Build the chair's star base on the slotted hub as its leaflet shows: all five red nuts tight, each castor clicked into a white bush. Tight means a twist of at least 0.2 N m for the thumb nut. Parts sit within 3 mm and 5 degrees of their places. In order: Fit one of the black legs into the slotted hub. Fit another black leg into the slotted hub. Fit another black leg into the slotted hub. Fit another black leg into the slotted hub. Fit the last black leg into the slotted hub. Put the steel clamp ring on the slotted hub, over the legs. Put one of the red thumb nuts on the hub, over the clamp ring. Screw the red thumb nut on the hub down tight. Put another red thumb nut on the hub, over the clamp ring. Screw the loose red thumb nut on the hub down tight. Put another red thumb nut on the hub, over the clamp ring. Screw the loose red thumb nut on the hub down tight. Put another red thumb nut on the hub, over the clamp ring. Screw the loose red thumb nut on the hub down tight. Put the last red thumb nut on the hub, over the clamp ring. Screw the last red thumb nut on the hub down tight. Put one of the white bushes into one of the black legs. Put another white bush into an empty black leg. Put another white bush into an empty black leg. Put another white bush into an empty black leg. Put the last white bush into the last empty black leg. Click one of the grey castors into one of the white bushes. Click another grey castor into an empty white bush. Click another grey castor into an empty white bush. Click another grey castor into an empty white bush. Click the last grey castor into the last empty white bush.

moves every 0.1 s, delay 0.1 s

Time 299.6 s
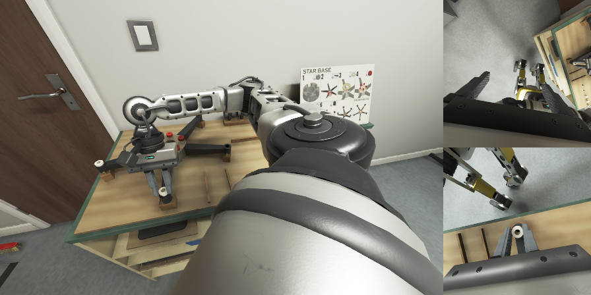C541 R465593303507594467402500480023e527546351 L419496209500600500550500587110e439476149 E440542

R500503500
R500502500500500500512
hold
hold
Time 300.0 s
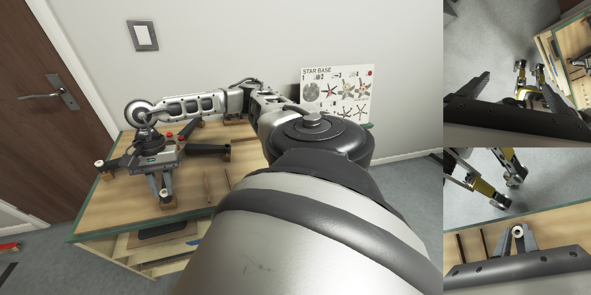C541 R465594303507594467402500480035e527547350 L419496209500600500550500587110e439476149 E440542

hold
R500498500
R501490501
R506483502
R522485508498503501500
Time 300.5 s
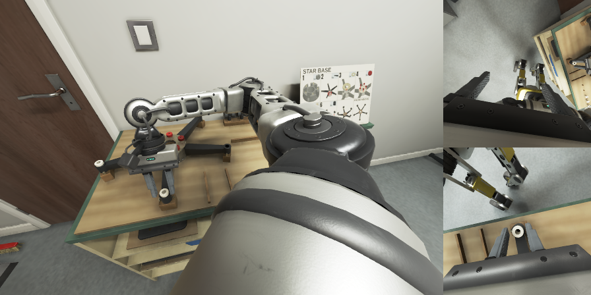C541 R466592303507594466402500480035e528545351 L419496209500600500550500587110e439476149 E440542

R541492515497506501500
R553497519496507501500
R556498520495507501503
R556499520495508501500
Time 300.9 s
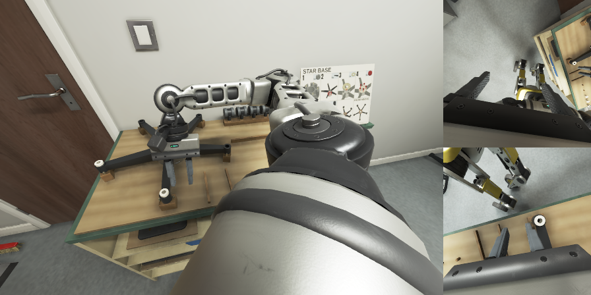C541 R484588310502592462401498488036e557537346 L419496209500600500550500587110e439476149 E440542

R556499520495509501500
R557499521494510500500e560470456
R557500521493510500500e549476454
R556501521493510500500
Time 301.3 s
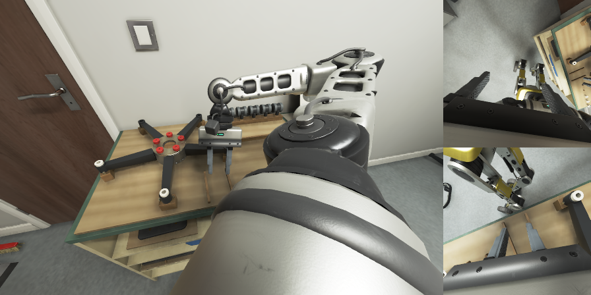C541 R509588318495589454400496503038e584524328 L419496209500600500550500587110e439476149 E440542

R556503521493510500500
R557507520493509499500
R556510520494508499500
R555514520494507499500e509498484
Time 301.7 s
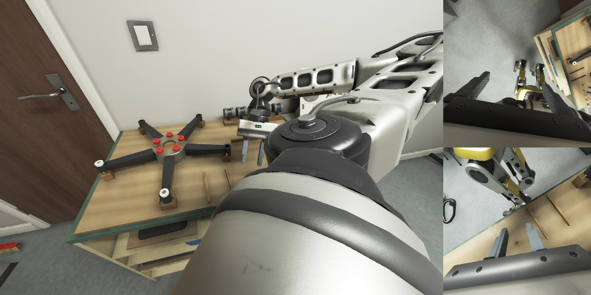C541 R534590327487583446402496518038e593518313 L419497209500600500550500587110e439476149 E440542

R554517520494507499500
R552519519495506499500
R547519517496505499500
R535515513497503499500
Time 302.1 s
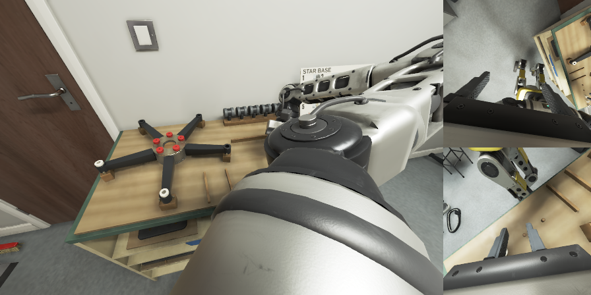C541 R554596334481579441404498528038e594518311 L419496209500600500550500587110e439476149 E440542

R523511509498502499500
R511506505
R503502502
hold
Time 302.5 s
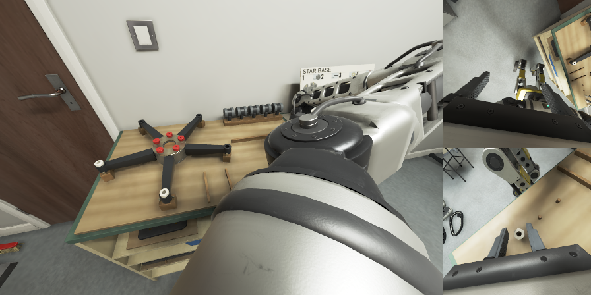C541 R566601338479577439405499532038e594520313 L419496209500600500550500587110e439476149 E440542

hold
hold
hold
R499504500499500499500
R498507501
